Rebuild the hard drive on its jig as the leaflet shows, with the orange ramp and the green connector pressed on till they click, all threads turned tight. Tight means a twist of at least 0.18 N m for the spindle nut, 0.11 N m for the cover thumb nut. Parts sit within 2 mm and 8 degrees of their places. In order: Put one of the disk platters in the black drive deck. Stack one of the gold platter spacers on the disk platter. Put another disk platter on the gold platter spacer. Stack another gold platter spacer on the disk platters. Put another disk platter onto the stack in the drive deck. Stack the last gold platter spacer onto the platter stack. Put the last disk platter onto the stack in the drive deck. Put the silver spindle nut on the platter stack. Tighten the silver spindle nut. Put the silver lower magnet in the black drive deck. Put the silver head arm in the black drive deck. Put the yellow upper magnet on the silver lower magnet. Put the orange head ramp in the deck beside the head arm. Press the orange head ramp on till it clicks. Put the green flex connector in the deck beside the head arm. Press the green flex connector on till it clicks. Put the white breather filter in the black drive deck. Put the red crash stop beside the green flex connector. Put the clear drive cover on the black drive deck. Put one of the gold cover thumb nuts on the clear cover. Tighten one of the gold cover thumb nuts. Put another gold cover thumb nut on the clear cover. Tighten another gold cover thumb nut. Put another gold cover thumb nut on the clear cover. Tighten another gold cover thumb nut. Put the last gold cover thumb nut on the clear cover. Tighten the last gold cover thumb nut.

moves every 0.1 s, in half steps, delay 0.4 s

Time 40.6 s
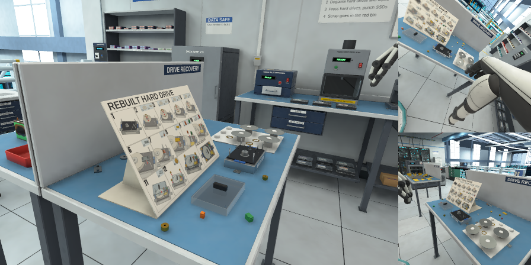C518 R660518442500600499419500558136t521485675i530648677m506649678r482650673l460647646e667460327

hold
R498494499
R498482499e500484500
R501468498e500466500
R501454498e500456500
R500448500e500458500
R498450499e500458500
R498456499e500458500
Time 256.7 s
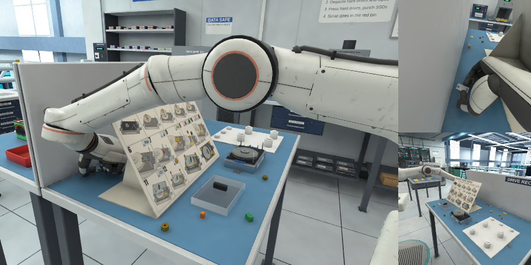C518 R419599430465588530562497579006t525545654i526583657m509562604r486557592l470556583e515509343

R504498472494484491500m500500496r500501496l500501497
R504498467493480489500m500500496r500501496l500501497
R505498461492478486500t500509496i501492496m500500496r500501496l500501497
R506498457491476485500t500508497i501493497m500501496r500501496l500501497
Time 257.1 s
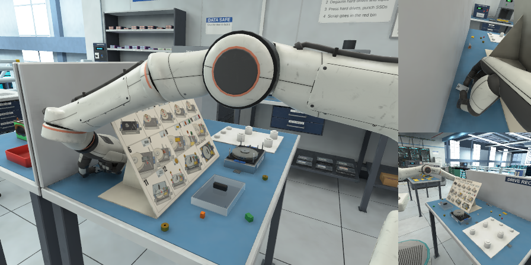C518 R419599428466590528559497581006t525545655i525583657m509561597r486557587l470556578e515508343

R504498455492474483500t500509496i501492496r499501497
R502498454492474483500t501510496i502491496m500502498r499502498l500501498
R501498456493476484500t500509496l500501499
R502500463494478487500t500508497i501493497m500502499r500502499
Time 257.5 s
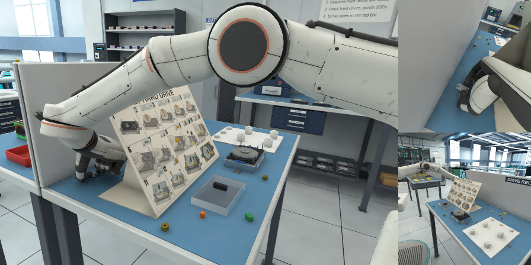C518 R420599420471594518546497589006t525545655i525583657m509561592r486558582l470558574e516500341

R504500472496482488500t500509496i501492496
R504500482498488492500t501510496i501491496
R502500489
hold
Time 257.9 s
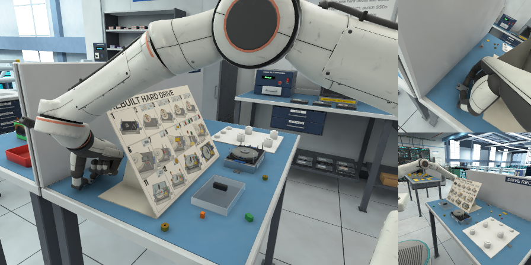C518 R421599409481598508526497597007t525545655i526583657m509564589r486560580l469559572e517493338

hold
hold
hold
Rt501505498i501495498
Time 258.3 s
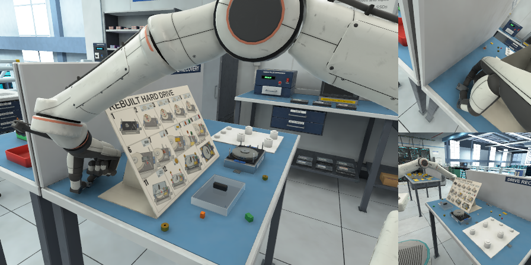C518 R421599406484599506520497598007t525545655i525583657m509564589r486561579l469559572e518492337

Rt500501500i500499500
Rt500499500i500501500
Rt500498500i500502500
Rt500497500i500503500
Rt500496500i500504500
R502496501t499494501i499504500
Rt499494501
Rt500495501
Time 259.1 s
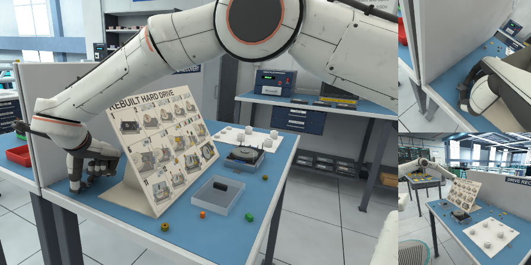C518 R421599406485599506520497598008t525545654i525585657m509564589r486561579l469559572e518492337

hold
R500498500498500499500
R497496501498502496500
R492494502500504493500
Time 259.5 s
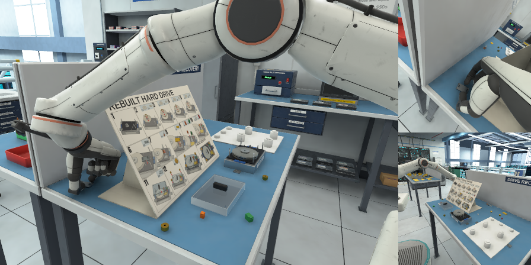C518 R421599406484599506521497598016t524540655i525589657m509564589r486561579l469559572e518492337

R487496502499504490500t500503500i500502500m500499505r500498503l501498503
R486498500497504489500t500505500m500498510r500499505l500498505
R490502501496504491500i500501500m500497511r500496507l501497508
R496502500499502494500m499499510r500498508l501498507
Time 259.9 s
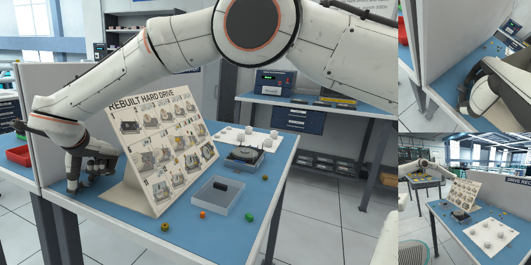C518 R420598406487599505522497598018t525537655i525589657m509564589r486561579l469559572e516496337

R500502500r500500505l501500504
R503502499t500501500r500501505l501500502
Rm500500502r500500503l500500502
hold
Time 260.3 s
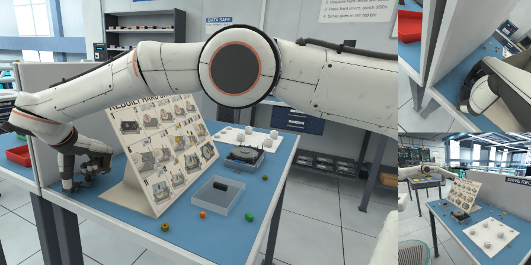C518 R418599406494600504524498597013t525542655i525591657m509562600r486558586l469556579e513507338

Rr500499502l500500502
hold
hold
Rt500504500i501495500
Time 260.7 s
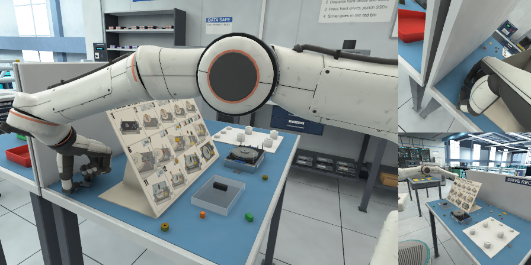C518 R417599406495600504524497597012t525543655i525591657m509561604r486557592l469556583e513509338

hold
Rt500504500i500495500
Ri500495500
Rt500498500i500495500
Rt500501499i500497499r500500499
R504496500i500498498m500500497r500501497l501500498
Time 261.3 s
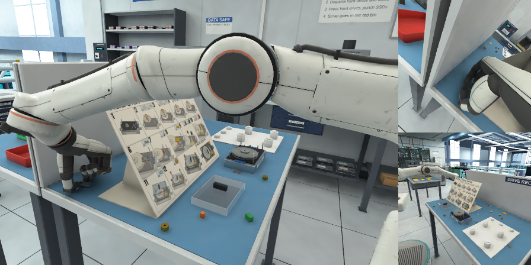C518 R417599406495600504524497597007t525546654i526587657m509561605r486557593l469556584e513509338

R504488500t500505498i500497498m500500496r500501496l501500497
R503476502t500505499m500500496l501500497
R505466503i501496499m500500497r499501497l500501497
R509456508498498499500t501506498i501495498m500501497r499501497l500501497
R512446515498494499500t501506498i501494498m500501497r500501497l500501497
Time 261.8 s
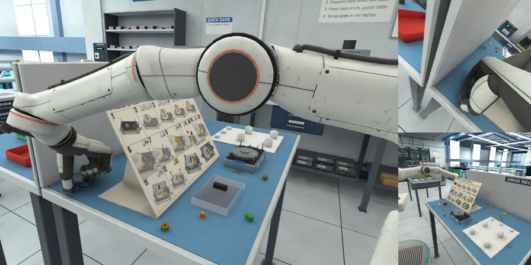C518 R417599406495600504524497597006t524546654i525584656m509561604r486557592l469556584e513509338

R514430523498492499500t501507497i501493497m500501497r500501497
R520412529498490496500
R529398537498486496500t501509496i501492496m500500497r500501498l501500498
R537390542498484499500
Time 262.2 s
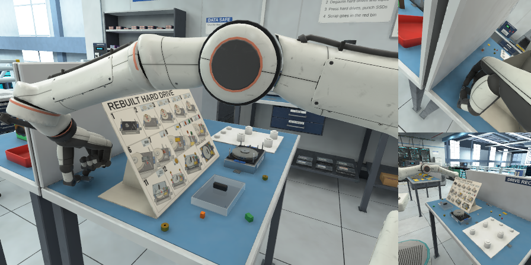C518 R418593407495600504524497597005t524546655i526584657m509562599r486558588l469557580e514505338

R545386545497482501500t501510496i502491496m500500497r500501497l500501498
R553386547499480502500
R560390547501478503500t501511495i502490495m500501498r499501498l500501498
R566398546501476503500
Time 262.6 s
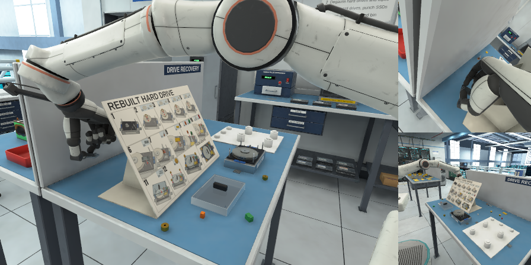C518 R421575413497600502516498599006t525546655i525584657m509563596r486559585l469557577e519492340

R572402547501476503500t501512495i501489495m500501498r500501498l501501498
R581408548500476504500
R592420545500474504500i502488494m500500498r500501498l500500498
R606434545501472506500
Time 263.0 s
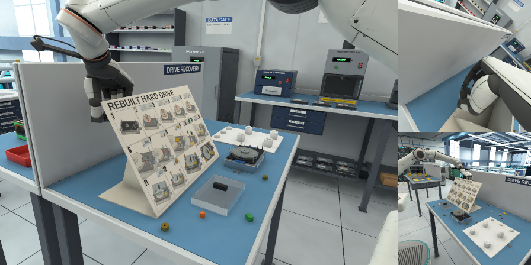C518 R433549425495600501498499600006t525546655i526584657m509563592r486560582l469559575e536467343

R616456541501470506500
R622478538500470507500
R626502536500472504500
R620518530500474504500
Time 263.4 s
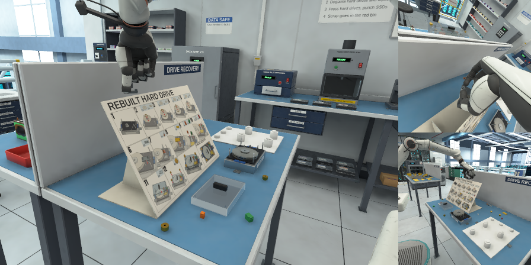C518 R451530435492600499478499598006t524546655i525584657m509564590r486561580l469559573e554452342

R612532527501476503500
R606538526500478500500
R601544523500478500500
R602550521500476500500
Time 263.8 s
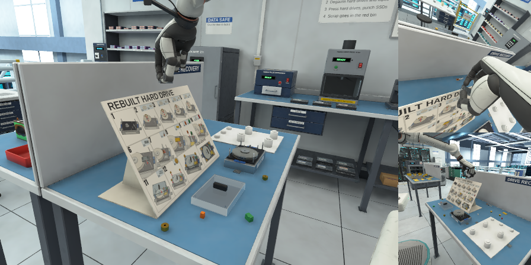C518 R474527443489599498459497591006t524546655i525584657m509564590r486561580l469559572e568445340

R603554519500476500500
R607562522501476498500
R606568523502476497500
R602570521500476496500
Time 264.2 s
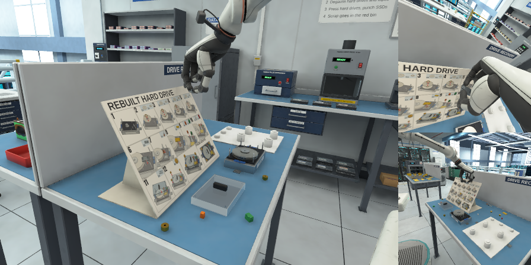C518 R497535449488599496443496582006t524546655i525584657m509564590r486561580l469559572e577442341

R602570521500476496500
R599574522502478497500
R598576521502478497500
R588576517500480496500
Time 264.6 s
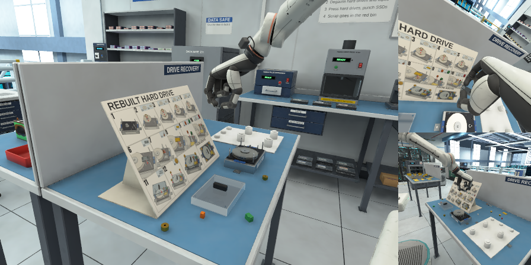C518 R520549454489599495430496571006t524546655i525584657m509564590r486561580l469559572e583444348

R576570514500482496500
R562560510502486497500
R545546507501490498500
R525538501
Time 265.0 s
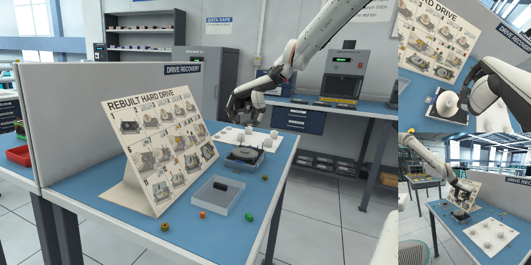C518 R541565460492600494418497557006t524546655i525584657m509564590r486561580l469559572e589450360

R507532500501498498500
R499520497
hold
hold
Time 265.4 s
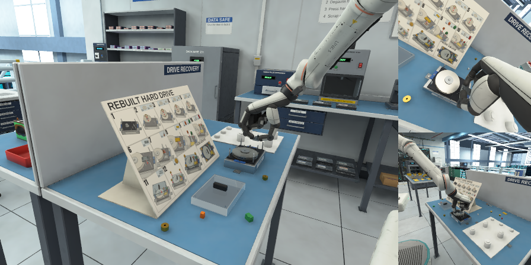C518 R556580463494600494412498547006t524546655i525584657m509564590r486561580l469559572e594459370

hold
hold
hold
hold
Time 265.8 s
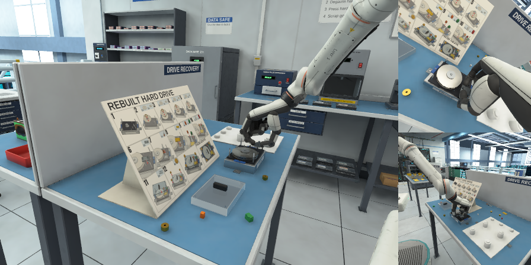C518 R556584463495600494412498547006t524546655i525584657m509564590r486561580l469559572e594460372

hold
hold
R498496496
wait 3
R497500498498502503500
R494502499494504506500
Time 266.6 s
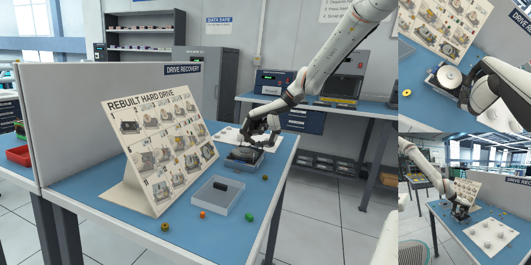C518 R556584463495600494412498547006t524546655i525584657m509564590r486561580l469559572e594460371

hold
R501500498
R502502497
R499504497
R499504497
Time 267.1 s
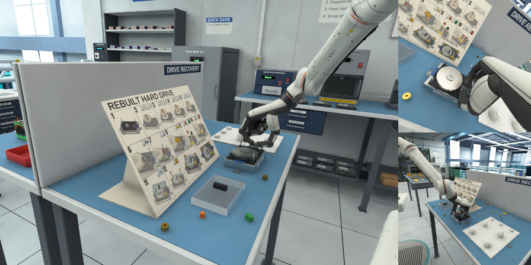C518 R555584463493599492413498549006t524546655i525584657m509564590r486561580l469559572e594460372

R501504498
R501508498
R501510498
R502512497
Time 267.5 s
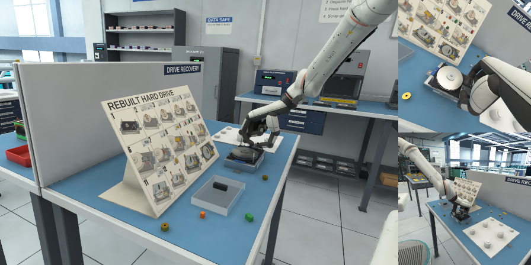C518 R555585463492599492413497549006t524546655i525584657m509564590r486561580l469559572e594461373

hold
hold
hold
hold
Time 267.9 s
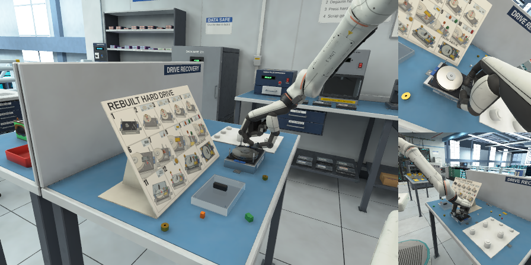C518 R555585463492599492413497549007t524546655i525584657m509564590r486561580l469559572e594461373

Rt501507497i501494497
Rt500499500i500499500
Ri500501500
Rt500498500i500502500
R499496497t500497500i500503500
Rt500494500i499508500m500498507r500497504l501498505
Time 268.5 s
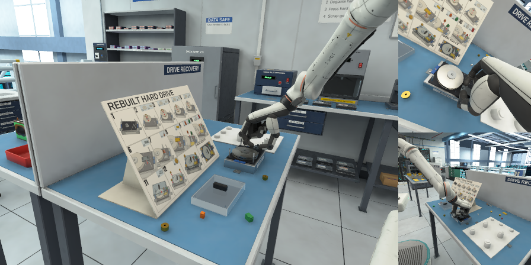C518 R555587463492599492413498549006t524546655i525584657m509564590r486561580l469559572e594462374

Rt500496500m500498510r500496506
Rm500498511r500497510l501498508
Rm500500508l501499506
Rr500500506l500500504
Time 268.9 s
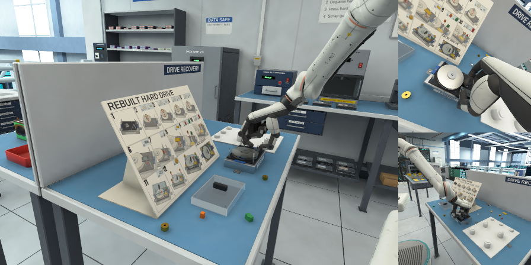C518 R555587463492599492413498549010t524544655i525586657m509564590r486561580l469559572e594462373

Rm500501503l500500502
Rr500500503l500500502
R501492498
R499482497l501500502
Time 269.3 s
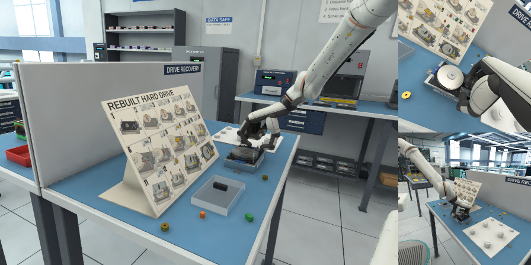C518 R555587463493599492413498549016t524540655i524593657m509561603r486557590l470556581e594462373

R499472497l501499501
R499464497
R490460489503496499500
R470464472507490497500
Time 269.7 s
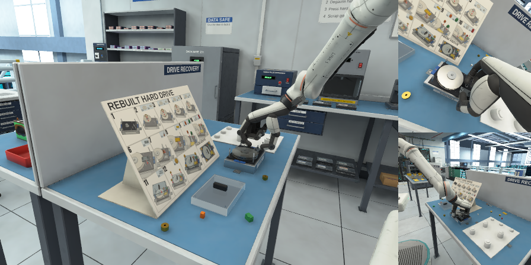C518 R555586463492599492413498549016t524540655i524593657m509562605r486557594l469556583e594462373

R450464455510484495500
R438460445514480492500
R432458439516478493500
R430460438516478493500
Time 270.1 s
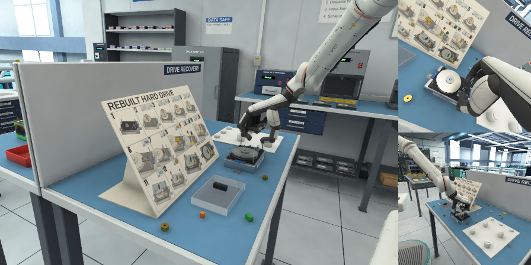C518 R553579461493600493412497547016t524540655i524593657m509562605r486557594l470555584e594458370

R434462440515478495500
R443464448514480497500
R455470458511484497500
R465474466507488500500
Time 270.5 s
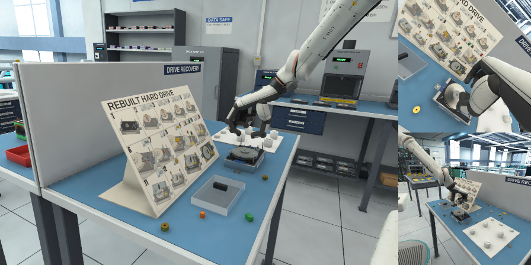C518 R540571450498600504406497533016t524540655i524593657m509562605r486557594l470555584e589450359

R476484478504492500500
R489492491
R499498497
hold
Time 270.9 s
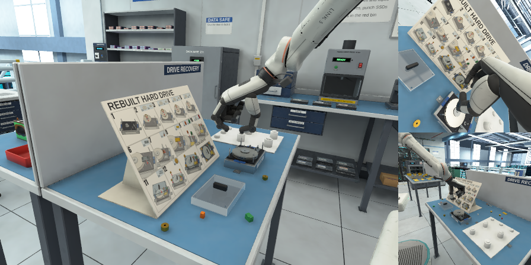C518 R528563440500599515402497519016t524540655i524593657m509562605r486557594l470555584e585443346

hold
hold
B500499500
B501495501
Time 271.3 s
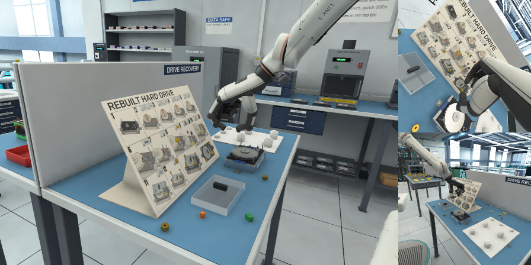C518 R526562439500599516401497517016t524540655i524593657m509562605r486557594l470555584e585442345

B503488503
B505481505
B507474506
B509468507
B510464508
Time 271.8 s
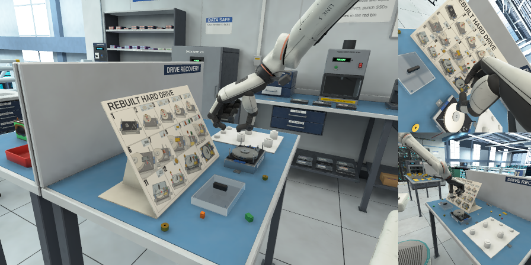C518 R526562439500599516401497517016t524540655i524593657m509562605r486557594l470555584e586442347

B511458510
B512454511
B514449513
B515444514
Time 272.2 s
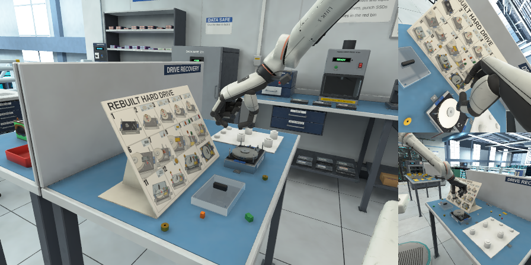C518 R529562447500599516401497515016t524540655i524593657m509562605r486557594l470555584e590442354

B515441514
B517437514
B518435515
B519432517
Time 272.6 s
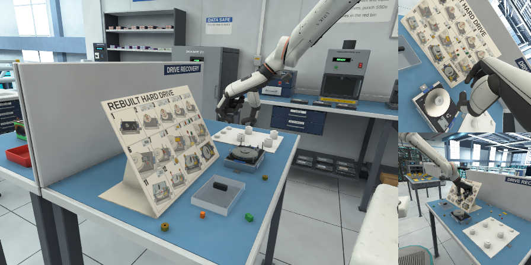C518 R534562462499599516401497512016t524540655i524593657m509562605r486557594l470555584e598442372

B518431517
B519430517
B519429517
B519430516
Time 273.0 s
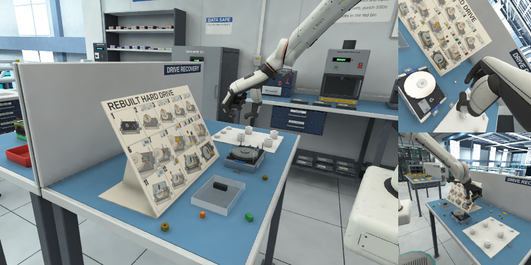C518 R541562484498599516400497507016t524540655i524593657m509562605r486557594l470555584e609442396

B519430516
B519432516
B517435516
B517437515
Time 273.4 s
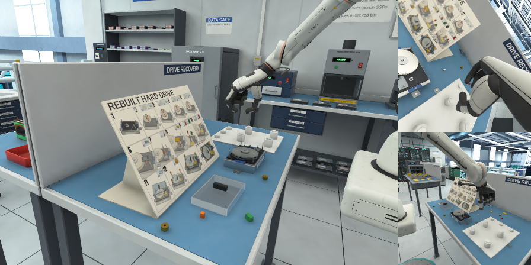C518 R547562508498599516400497502016t524540655i524593657m509562605r486557594l470555584e619442423

B516439515
B515444513
B514447513
B513451511
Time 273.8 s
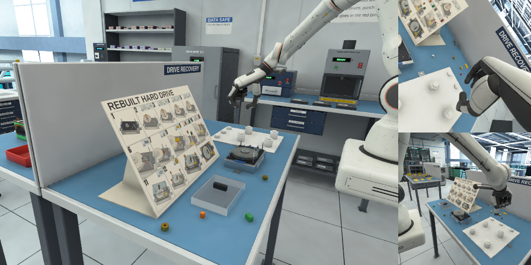C518 R552562534497599515400497497016t524540655i524593657m509562605r486557594l470555584e630442457

B512456511
B510461509
B508468507
B507474506
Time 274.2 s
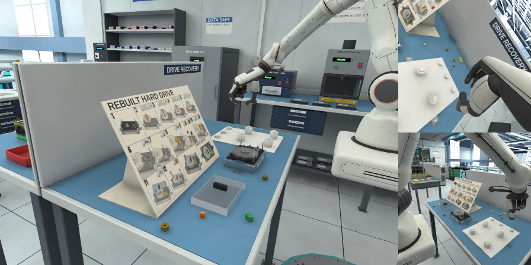C518 R554562551496599516400497493016t524540655i524593657m509562605r486557594l470555584e634442474

B505481505
B504486504
B502492502
hold
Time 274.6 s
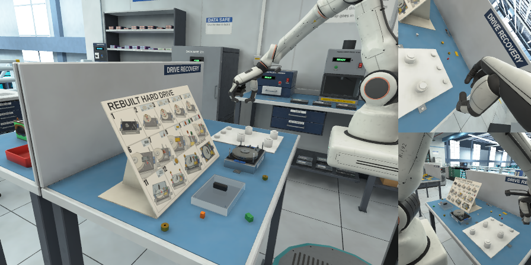C518 R556562566496599515400497490016t524540655i524593657m509562605r486557594l470555584e638442491

hold
hold
hold
hold
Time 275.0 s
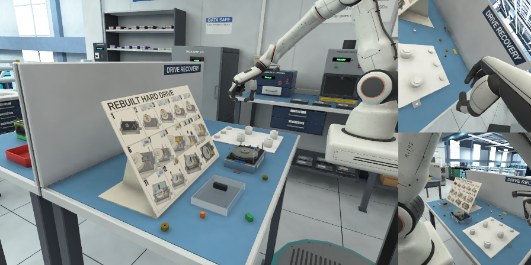C518 R556562571495599515401497489016t524540655i524593657m509562605r486557594l470555584e639442497

R496500488501518498500
R489500479501534498500
R488498474502538497500
R487500475502538497500
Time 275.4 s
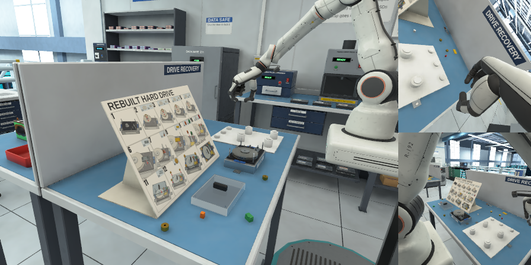C518 R556562571496599515401497489016t524540655i524593657m509562605r486557594l470555584e639442497

R487500475502538497500
R491500480502530497500
R492498486503522499500
R496498488503518499500
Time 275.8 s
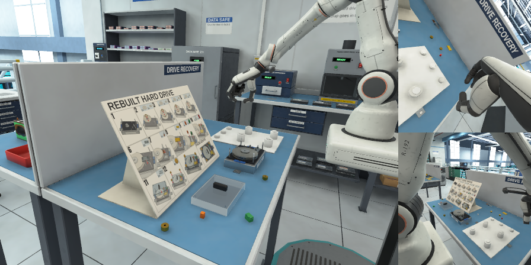C518 R554563566502599516401500516016t524540655i524593657m509562605r486557594l470555584e640440489

R495498490501518498500
R496500488501516498500
R495500490500516500500
R494500487500518500500
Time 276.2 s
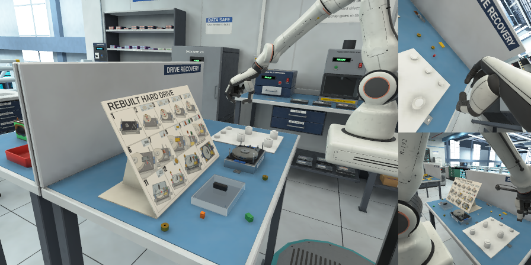C518 R553563563507598516406501535016t524540655i524593657m509562605r486557594l470555584e640439485

R495500490501518498500
R494500487501518498500
R493500489501520498500
R496500488501520498500
